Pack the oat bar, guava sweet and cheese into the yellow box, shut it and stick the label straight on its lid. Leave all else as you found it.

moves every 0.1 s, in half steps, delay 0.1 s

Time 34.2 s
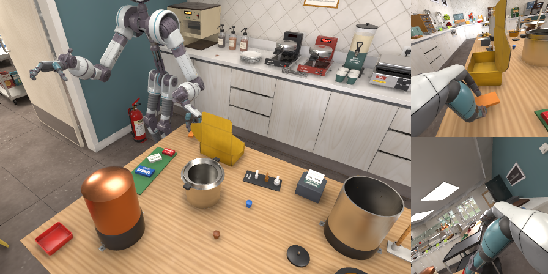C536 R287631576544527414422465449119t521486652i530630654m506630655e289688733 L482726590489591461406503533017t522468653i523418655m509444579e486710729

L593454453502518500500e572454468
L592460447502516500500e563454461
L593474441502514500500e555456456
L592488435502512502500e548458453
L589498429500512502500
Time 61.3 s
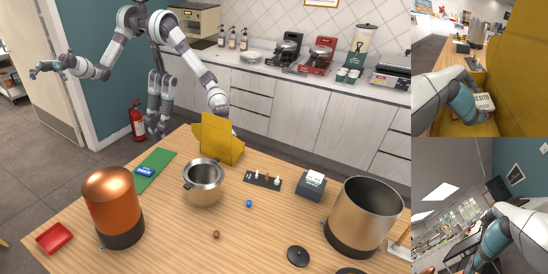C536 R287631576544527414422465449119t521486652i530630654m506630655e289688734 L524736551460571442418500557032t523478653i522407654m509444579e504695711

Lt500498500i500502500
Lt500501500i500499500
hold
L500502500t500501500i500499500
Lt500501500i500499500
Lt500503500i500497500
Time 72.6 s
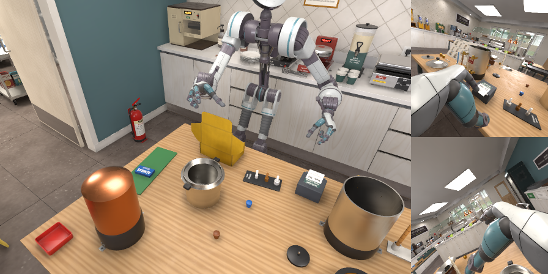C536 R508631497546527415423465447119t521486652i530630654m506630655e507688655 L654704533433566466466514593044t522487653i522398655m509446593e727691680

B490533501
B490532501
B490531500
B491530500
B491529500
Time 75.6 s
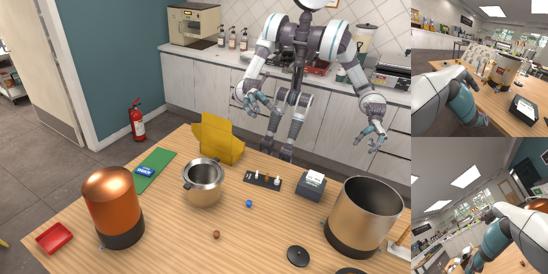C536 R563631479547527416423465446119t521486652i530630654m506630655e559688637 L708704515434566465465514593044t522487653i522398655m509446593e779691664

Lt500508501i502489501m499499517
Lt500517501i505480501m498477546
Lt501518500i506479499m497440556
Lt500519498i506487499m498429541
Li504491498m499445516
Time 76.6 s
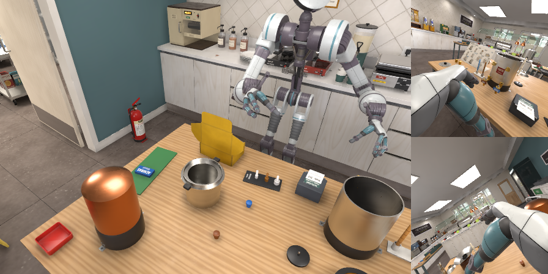C536 R563631479547527416423465446119t521486652i530630654m506630655e559688637 L708704515434566465465514593119t521513652i530370654m505370654e779691664

R490506513502500502500i500498501e472496516 L486496498500506498500t500497501i500502501m500501500
R477510525504500503500t500502501i500498501m500497500e440486532 L469494498499512496500i500502501m500503500
R467514537507500505500t500504501i500497501m500499500e422478547 L455490498499518494500t500496501i500504501m500501500
R454518551509500507500t500505501i500495500m500496500e425482557 L439486496499524492500t500496500i500505500m500504500
R449522559511498507500i500499500m500499500e432488562 L428484493499528490500t500498500i500501500m500501500
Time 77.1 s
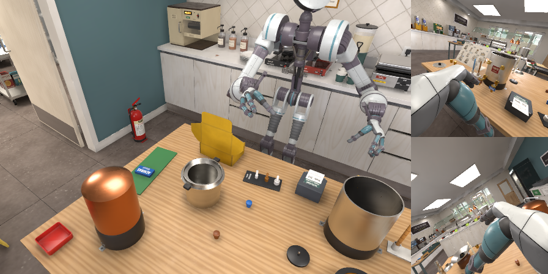C536 R558633485546531417424465445116t522490653i530626655m506628654e546685646 L701702515433568472475515596115t522509653i530375655m505372654e785687655

R448524563513498506500t500510502i500496501m500496500e436490567 L423484494499528492500t500494501i500502500m500504500
R446524564511500509500t500502500i500499500m500498500e439488569 L421482495499526492500t500498500i500502500
R444520566511500509500t500504500i500496500m500495500 L417480495499524492500t500495500i500505500m500506500
R445526568513500506500i500497499m500494500 L413482496501522492500t500496500i500504500m500506501
R447522568511500507500t500503499i500494499m500492500 L408480494499520494500t500496500i500504500m500508500
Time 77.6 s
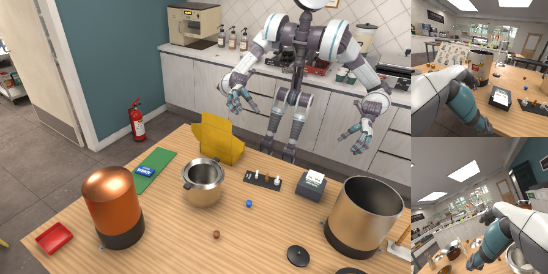C536 R544640502543542420426465442104t522497654i530621655m506623654e532683664 L680699515434574487499517599104t522503653i530380655m505378654e789683633

R447522568511500507500t500504500i500496500 L406478494499518494500t500495500i500505500
R445522568511500507500t500504500i500495500m500495500 L405480497499514494500t500492500i500507500m500507500
R445522568511500507500t499506500i500494500m500494500e450472577 L403478497499512494500t500496500i500504500m500505500
R445526568511500507500i500495500 L399480497499510496500t500495500i500506500m500508500
R445522568511500507500t500505500i500495500m500495500 L395478498499510496500t500496500i500505500
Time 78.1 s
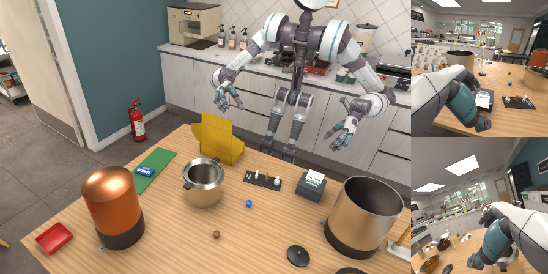C536 R530647520539552424428467439088t521503653i530612654m506613654e520678683 L655694514437577495514517598087t522495653i530388655m506388654e779687611

R445524568511500507500t500504500i500494500m500495500 L391480500499508496500t500492500i500508500m500507500
R445524568509500507500t500505500i500494500m500495500 L391478499497506496500t500491500i500505500m500505500
R444528566509502507500t500507500i500495500m500493500 L387480499497504496500t500490500i500506500m500505500
R444528564511502507500t500509500i500494500e473464572 L385480499496504497500t500492500i500505500m500505500e400532435
R445528560511502507500t500511500i500495500m500493500e473460568 L383482500496506497500t500492500i500507500m500508500e397530439
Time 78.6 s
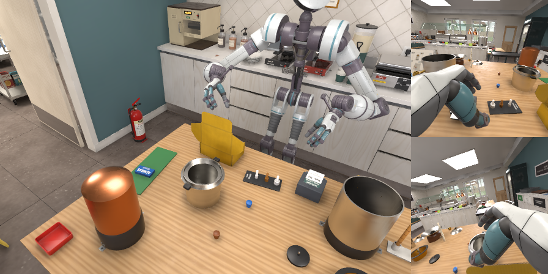C536 R515654538535561429429467438073t521511653i530604655m506605654e513671703 L627688514439580498520518596067t522484653i530397655m506397654e756696591

R443528558511502507500t500504500i500495500m500495500 L383484502496506499500t500497500m500505500e392528446
R443536556511500507500t500504500i500495500m500493500 L381488502496506499500t500498500i500507500m500505500
R439534555511500509500t500503500i500495500m500495500 L377484500494508497500t500497500m500505500
R433538553511502509500t500507500i500495500m500495500 L375482501492510497500i500505500m500505500
R429546554512502511500t500504500i500495500m500495500 L373486503492510497500t500496500i500506500m500505500
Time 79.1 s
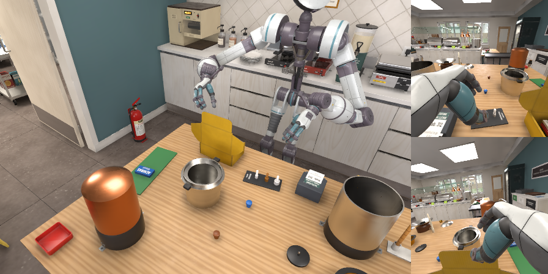C536 R498663554528571435430469435054t521521653i529595655m506595654e508661719 L592684514442581498528522593050t522477653i529407655m506407654e726701578

R425552555514502512500t500503500i500495500m500495500 L373490503492510497500t500496500m500505500
R420554553514500512500t500503500i500495500m500495500 L373490503490512497500t499500500i500501500m501500500
R425560544514500512500t500504500i500496500 L381496502490512497500t500496499i500503499m500501499e404490475
R440562534513502510500 L394504504492510497500t500498500i500501500m500501500e417490483
R461556521511502509500t501510498i500493499m500496499 L416514507494508499500t500498500i500502500m500501500e435496495
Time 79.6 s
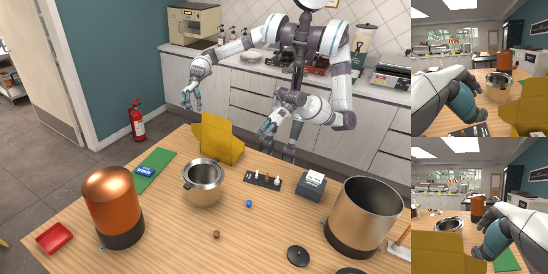C536 R480677566521580443433469432042t521526653i529589655m506589654e506654728 L563682515444583497537528589042t522474653i529412654m506410654e699700571

R479548511507500507500t500501500i501500500m500499500 L439522508496506501500t500496499i500503500m500502500e456502506
R494538501 L465526507t499500500i500499500m500501500e477506509
R503522496 L483520506i500499500
R508514497i500501500m500501500 L495514505
L498506502t500501500
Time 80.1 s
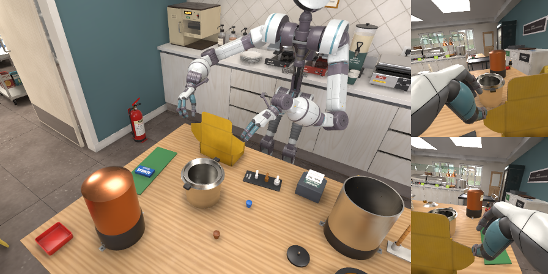C536 R476688568518583447434470431039t521528653i530588654m506588654e507656728 L551687517445583497540530587040t521472653i529412655m506412654e692701572

hold
hold
hold
hold
Le505494491
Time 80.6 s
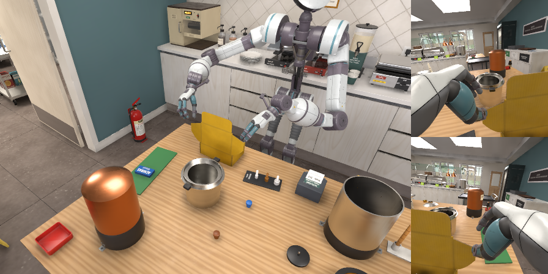C536 R477688568517583447434470431040t521528653i530588654m506588654e507656728 L551688517444583497540530587040t521473653i529412655m506412654e692701573

Le520478469
Le534462449
L502498498e536452441
Le534448441
Le533444443
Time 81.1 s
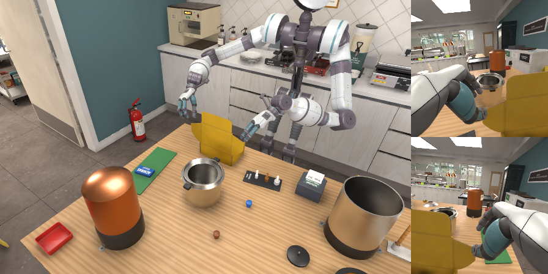C536 R477688568517583447434470431040t521528653i530588654m506588654e507656728 L551688517444583497540530587040t521473653i529412655m506412654e699692561

Le529442446
L500498498500500500500e524448452
Le514470472
hold
L500500500
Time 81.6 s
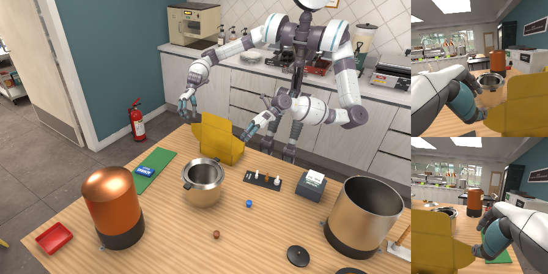C536 R477688568517583447434470431040t521528653i530588654m506588654e507656728 L551688517444583496539530587040t521473653i529412655m506412654e703682552

hold
hold
R502504498 L498504502
R505510495t500501500i500499500m500499500 L495512507t500498500i500501500m500501500
R511520492t500504499 L491522509t500497500i500502500
R513526492t500502500 L487528512t500499500i500501500
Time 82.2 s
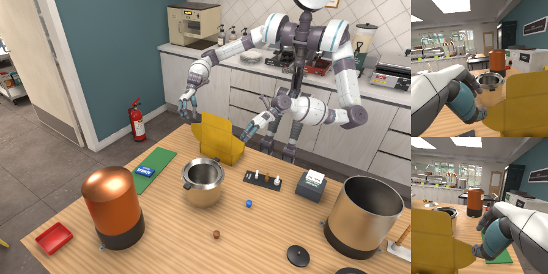C536 R478690567517583447434470431038t521529653i530587654m506588654e508658727 L550690518444583497540530587038t521471653i529413655m506413654e703683553

R517534490i500501500m500501500 L483534512
R518538487t500505499i500497499m500499499 L482540515t501494499i500504499m500502500
R517538488t500501500i500499500m500499500e509518491 L483538512t500499500i500501500m500501500
R513530490t500503500i500497500m500496500 L487532510t500497500i500504500m500504500
R509520495i500498501 L491522507t500498500i500501500m500501500
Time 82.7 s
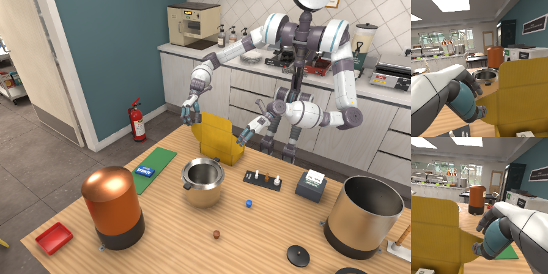C536 R482698564517583446434469431033t521532653i530586654m506586654e510663725 L546699521444583497540530587033t522468653i529415654m506415654e700688557

R510518497i500497500m500496500 L495518505t501490498i500506499m500503499
R504508497t500504499m500499500 L496506503t500499500i500501500m500501500
Rt501511497i500494498m500497499 Lt500498500i500502500
Rt500499500i499500500m500501500 Lt500492499i500506499m500504500
Rt500502500i500498500m500499500 Lt499501501i500501501m500502501
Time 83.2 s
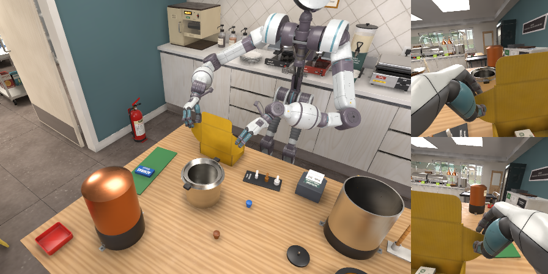C536 R483701563517583447434470431021t522540651i530580653m506582654e511664724 L545701522444583497540530587023t522463652i529420654m506417654e699689558

Rt499494502i500503501m500501501 Lt499499501i500503501m500504501
Rt500501501i500498501m500496501 Lt499500501i500502501m500504500
Rt500502501i500497501 Li501505500m500506500
Rt500504500i500496500m500495500 Lt500496500i501506500m500506500
Rt500505500i500494500m500494500 Lt500496500i500506500m500505500
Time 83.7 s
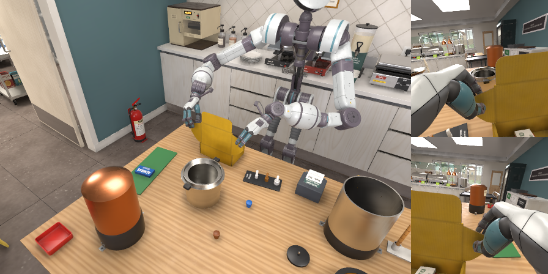C536 R483701564517583447434470431019t522539653i530578655m506578655e511664724 L545701522444583497540530587012t521459653i530427655m506426655e699689558

Rt500505500i500494500m500495500 Lt500496500i500506500m500506500
Ri500495500m500495500 Lt500496500i500506500m500505500
Rt500504500i500494500m500494500 Lt500496500i500506500m500505500
Rt499504500i500494500m500495500 Lt500496500m500506499
Rt499505500i500494500m500494500 Lt500496500i500502499m500505500
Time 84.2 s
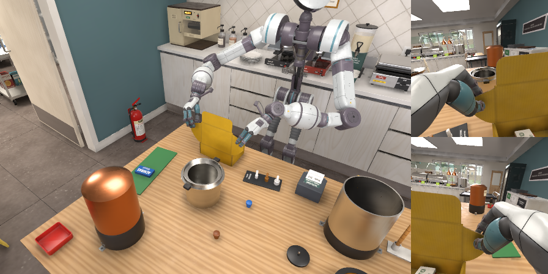C536 R483701564517583447434470431006t522544653i530570655m506570655e511664724 L545701522444583497540530587001t521454653i530433656m506432655e699689558

Rt499500500i500494500m500494500 Lt501494498i500506498m500502499
Rt501506498i500495498m500498499 Lt502485494i499512495m500503497
Rt502515495i500491496m500497497 Lt502477491i499517493m500506496
Rt503524491i499488494m500495496
Li499516493
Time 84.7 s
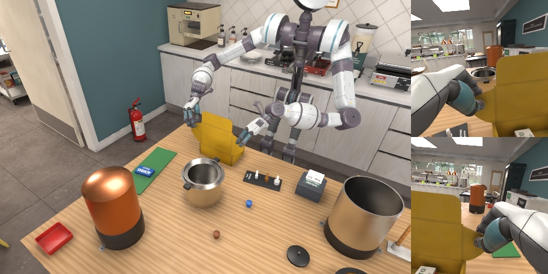C536 R483701563517583447434470431000t522548653i530566654m506567654e511664724 L545701522444583497540530587000t522452653i530435655m506434654e699689558

Ri499486494m500492497 Lm501507497
Rt502521492
hold
hold
R500500502502504498500 L502500502502498500500e499498496
R503498504503508496500 L503500504504492497500e494500499
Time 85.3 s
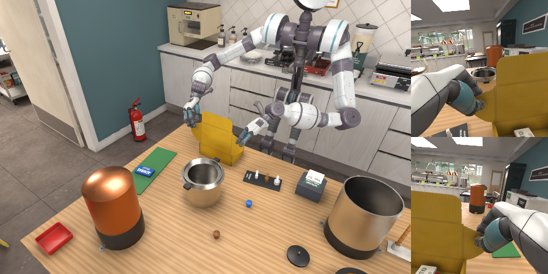C536 R483701563517583447434470431000t521548653i529566654m505567654e511665724 L545701522444583497539530587000t521452653i530435655m506434654e699689558

R507498505507514493500 L503500508508486497500
R509498507509520491500 L503498510511480494500
R511500509513526488500 L504498514515474494500
R513498508512530486500 L504498518517470494500
R515498510512532484500 L503500520519468493500
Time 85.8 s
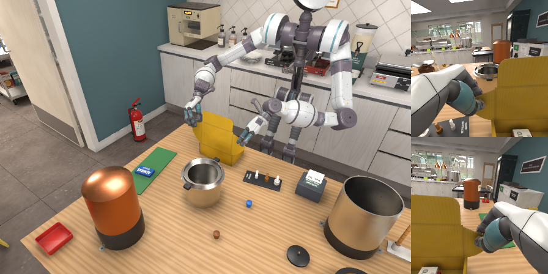C536 R484700565516586451421481442000t521548653i529565654m505567654e514670722 L546701524448585496525519595000t521452653i530436654m506433654e692692562

R517500510512532484500 L501500520520468495500
R519500508510532483500 L499500522518468498500e453516524
R521500507506532483500 L499500522518468502500e455516526
R525502507504532481500 L499502524519466504500e456518532
R527502506502532482500 L498502527517466506500
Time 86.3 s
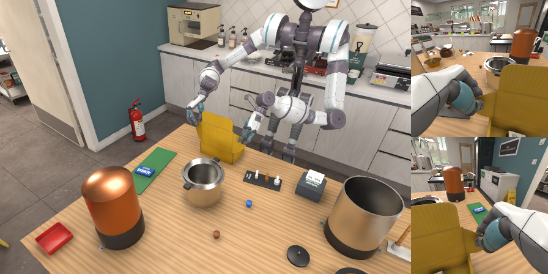C536 R488701569515587453406497466000t520548653i529565654m505567654e517676717 L548701528450587497497502600000t520452653i530436654m506432655e681697569

R525504507499532480500 L498502529517468508500t505478492
R527506506497532480500 L496506529517468510500
R527506504493530481500 L496506527516468514500
R527506502491530481500e523530489 L495506525514470516500
R527510504489530479500e525530493 L496508527512470517500
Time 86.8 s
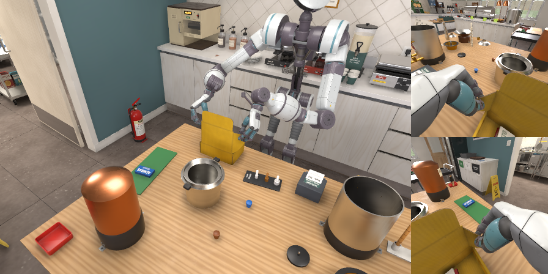C536 R494701571514582445401515497000t521547653i529565654m506565653e523684714 L548702535443582494467484593000t521453653i530436654m506434654e673703580

R527510504487528480500 L494510527513470518500
R527510502485528482500 L491510525511472521500e484522549
R526512501483526482500 L491512523509472523500e491524550
R526512499479526481500 L491512523507474525500t504476491i499514495m500506498e493526553
R528514500478524483500 L491514523508474527500e499526555
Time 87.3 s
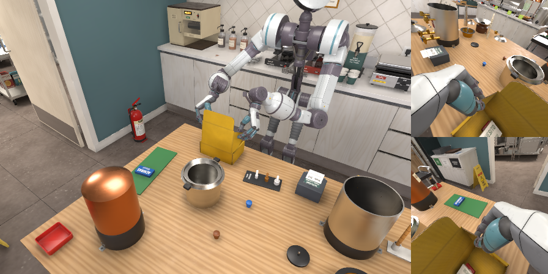C536 R499703572510571431407531518000t521545653i529565654m506566653e532693713 L547704540432572485449469580000t521455654i529436654m506434654e669709593

R526516501476520485500i500488495m501494498 L491516525504478528500e515520536
R527520502472516490500 L493520525498482529500e531516518
R527524506469510496500 L498524527492488527500e543520520
R526528511468504502500 L502528528485494526500t505473490i500512495e549524532
R524532513467496508500 L504530530479496521500e547524536
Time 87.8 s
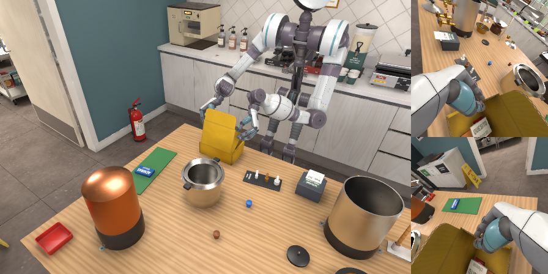C536 R504707574500554416411539524003t521543654i530565654m506568654e545702721 L547707545423555468443463574003t520457654i529437655m506431655e676714600

R522534515465490513500 L504534530474494516500e539520535
R518536516468486514500 L503534526475490507500
R516534512470482514500 L501532524476486501500
R513532510471478512500t502528490i499488496 L499530520477482495500
R511532509473476512500 L498528518479478491500
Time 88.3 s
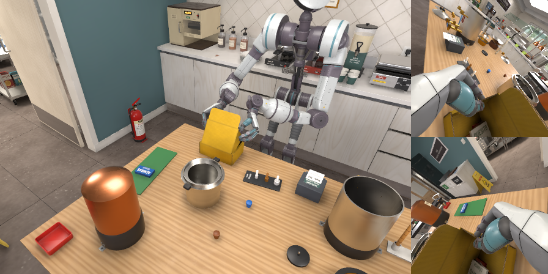C536 R506713578500535406405529511004t521542654i530566654m506568654e559706737 L550713550426543448436478573000t520453653i529436655m506433655e679717608

R509528507477476511500 L496526517480476489500i500513494m500507496
R507526507479478509500 L496524513482472488500e448494521
R507524505479478507500 L493522511484470488500e440490516
R508524503481480507500 L491520509486470488500e436484503
R508522503484482504500 L493520507490472487500e438478488
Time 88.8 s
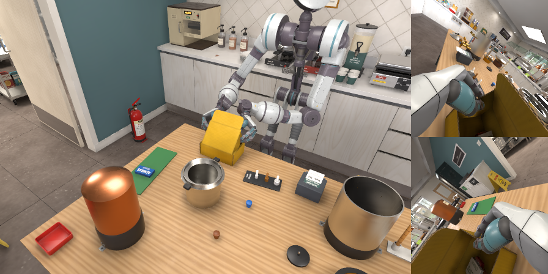C536 R507718581511520403402518493006t521541655i529566655m506570655e565707743 L551718552446539425418496557000t520452653i529435655m505434654e666716613

R508516501486484504500 L493514505492476489500e444474477
R508512499488488502500 L494510503495482493500e457478480
R508512499492490499500 L494508501497488494500e470484484
R508506499494490499500 L496504499i500517494e483490490
R508504499 Le491496495
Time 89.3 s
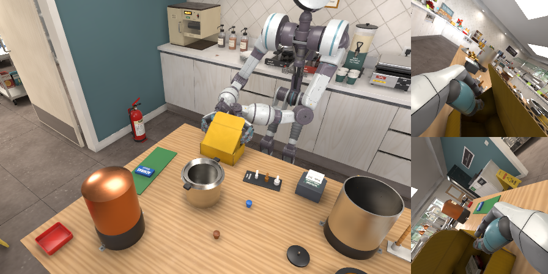C536 R507721581515513402402512487007t521541655i529566655m506571655e569709743 L551721553463536415409505541000t521451652i530434655m505434654e657711609

hold
hold
hold
Rt501517495i500493498m500494498
Rt500502500i500499500m500499500
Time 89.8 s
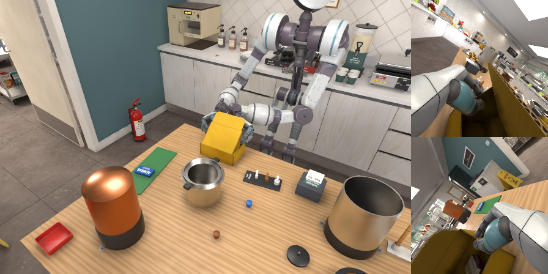C536 R507721581515512402402512486008t521541655i529567655m506571655e569709743 L551721553463537415409505541000t522452652i532434656m505434654e657711609

Rt500499500i500501500m500501500
hold
Rt500500499i500500499m500501499
Rt500500499i500500499m500502500
Rt500496499i499503499m500505500
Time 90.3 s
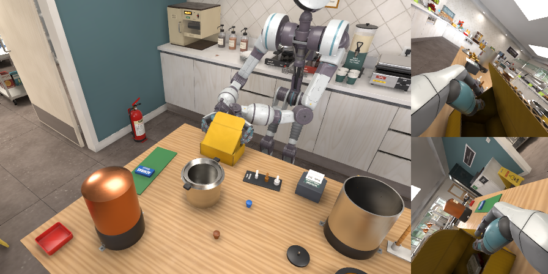C536 R508721581518511402402513484012t521538655i529570655m506573655e567708744 L551721553463537415409505541000t522452653i532434656m505434654e657711609

Rt500495499i500510499m500507500
Rt500494499i500514499m500509500 Li496517492
Rt500498499i501514499m500506499
Ri501505500 L498502500500500498500
Rt500501500i501499501m500500499
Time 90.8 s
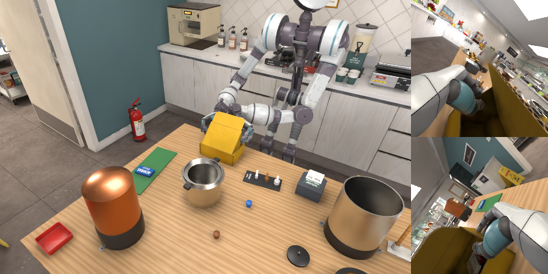C536 R508721581519511402402513483030t521533653i529585654m506582654e567708744 L551721553463537414409505541000t521452652i528434655m505434654e656711609

R500500502t500498500i500499501m500502500
R505498509
R511496521t500496500i500503500m500504500
R516492532t500496500i500503500m500504500
R514490541m500503500
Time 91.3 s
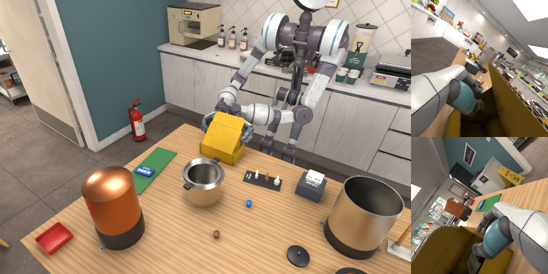C536 R510720585519511402402513483035t521530653i530586655m506586654e568707748 L551721553464536414409505541000t521452652i528434655m505434654e656711609

R507490550t500496500i500504500m500504500
R489486550t500498500i500502500m500502500
R466482545502498500500t500495500i500505500m500505500
R448480531508498499500t500498500i500502500m500502500e422440537
R437476512514496498500t500495500i500505500m500505500
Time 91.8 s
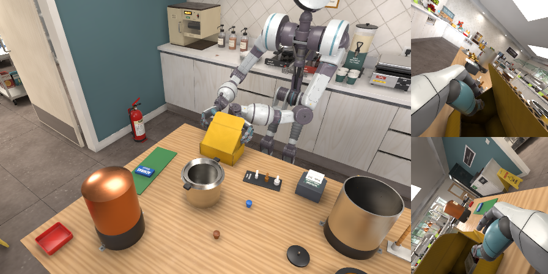C536 R506717596519514403402514483045t521525653i530591655m506591654e563698759 L551721553463537414409505541000t521452652i528434655m505434654e656711608

R434470493520494497500t500498500i500502500m500501500
R438468474526490497500t500495500i500505500m500504500e353392487 L498504500
R445466463528490498500t501498500i500501500m500501500e357386471 Lt503479492
R452466458530488498500t501495500i500504500m500505500e374390460
R460466457528488496500t500499500i500501500m500502500e393402454
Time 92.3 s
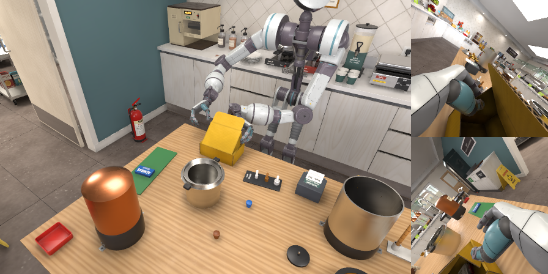C536 R490708589528535411405521478056t521520653i530596655m506596654e528673755 L551721553464537414409506541000t521452652i528434655m505434654e656711609

R470466456528488496500t500496500i500505500m500505500e412418447
R480472454526486497500t500499500i500501500m500501500e432436443
R491470447524484495500t500495500i500504500m500504500e449458438
R502474443524484495500t500498500i500501500m500501500e463478432
R514482442524482495500t500495500i500505500m500504500e470490427
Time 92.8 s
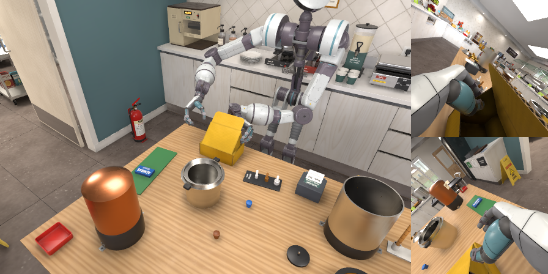C536 R488703578540550423409530472063t521516653i530599655m506600654e512659740 L551721553464537414409506541000t521452652i528434655m505434654e656711609

R522482439524480495500t500499500i500502500m500501500
R528486438521480493500t500496500i500504500m500504500
R534494437521478493500t500499500i500501500m500501500
R540502436521478493500t500495500i500504500m500505500
R544506434523478493500t500498500i500501500m500501500
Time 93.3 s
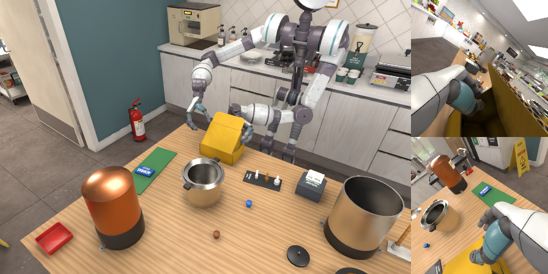C536 R496701563556560443417541462070t521513653i530603655m506604654e507659718 L551721553463537414409506541000t521452652i528434655m505434654e656711609

R546514435523476493500t500495500i500505500m500505500
R548518435524476495500t500498500i500502500m500501500
R548526437524476495500t500495500i500505500m500505500
R546528439526476495500t500498500i500502500m500502500e509496390 Lt502479492m501506497
R543534446526476495500t500495500i500505500m500505500e512494391
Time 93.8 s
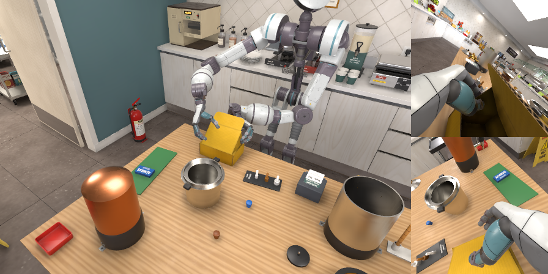C536 R509706547569565470429555456081t521507653i530609655m506609654e508661690 L551721553464537414409506541000t521452652i528434655m505434654e656711609

R540536452522478495500t500493500i500507500m500507500e517496403
R534544467518484496500t500490500i500509500m500510500
R526540482512490498500t500489500i500510500m500511500
R518540502506494499500t500489500i500510500m500511500
R516534514502498500500t501490499i500510499m500511500
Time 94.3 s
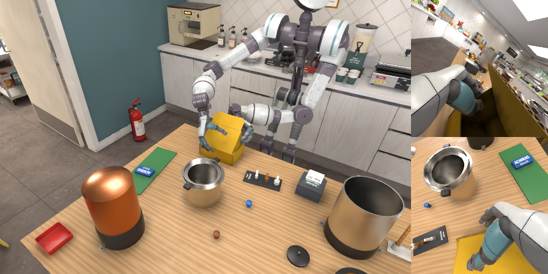C536 R518717541575566489437564455108t521493653i530623655m506622655e512662674 L551721553463537414409505541000t520452652i528434655m506433654e656711609

R513522520t501493499i500507499m500508500
R511514521500500500500
R508508515
R503506510t500499500
hold
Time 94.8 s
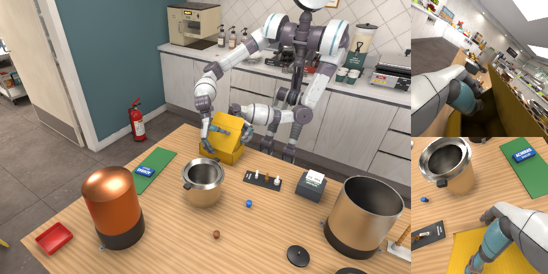C536 R520720545575566489437564455119t522486652i530628654m505630655e512664678 L551721553463537414409505541000t520452652i528434655m506433654e656711609

hold
R500500500t499500500
hold
Lt501486495i501512496m500504498
Lt500497499i500503499m500501500
Lt500501500i500499500m500499500
hold
Lt500501500i500499500
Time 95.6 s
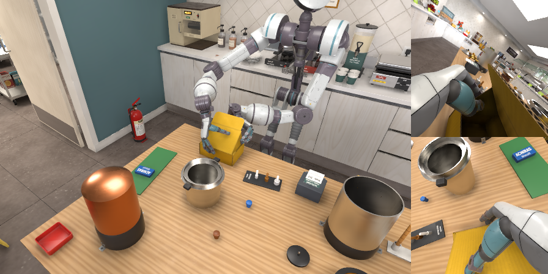C536 R520720545575566489438564455119t522486652i530628654m506630655e512665679 L551721553463537415409506541001t520454653i528432655m506432654e656711609

Rt499499500 Lm500499500
Lt500504500i499497500m500496500
Rt498500500 L500500500t500509500i500487501m500491500
Lt501512500i501487499m500489500
Lt501508500i502491499
Rt499500500 Lt501503500i502497499
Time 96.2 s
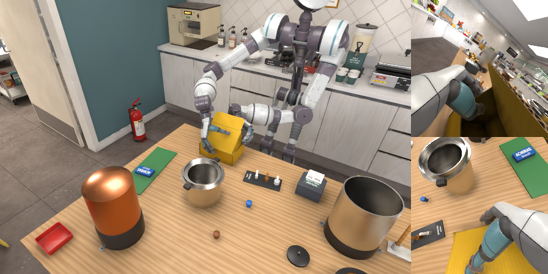C536 R520720545575566489438564455119t521486652i530628654m506630655e512665679 L551721553463537415409505541023t521464653i528420655m506421654e656711609

hold
L500500502t500500501
L505496507e505500491
L510492517t500501500i500499500m500499500e510500487
L518488526500502500500e517504492
L523486533498504498500t500501500i500499500m500498500e525510505
